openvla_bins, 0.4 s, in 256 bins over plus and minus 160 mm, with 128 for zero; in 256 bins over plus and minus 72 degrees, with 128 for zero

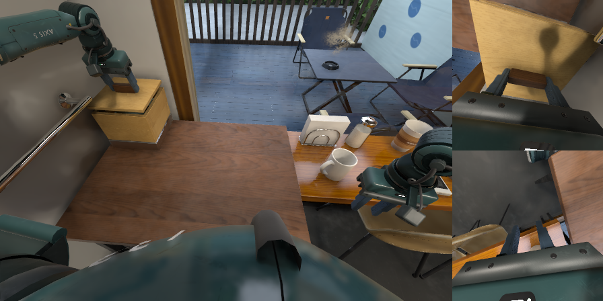R 340 139 445, 0 66 75, -96 -22 19, 34. L -342 -213 616, 0 46 89, -100 -8 4, 70. Base. Head 11 49. Camera 534, 0 -66 -75

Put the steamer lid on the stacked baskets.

128 128 128 128 128 128 80 130 133 132 130 127 129 138 128 128 128 128 128
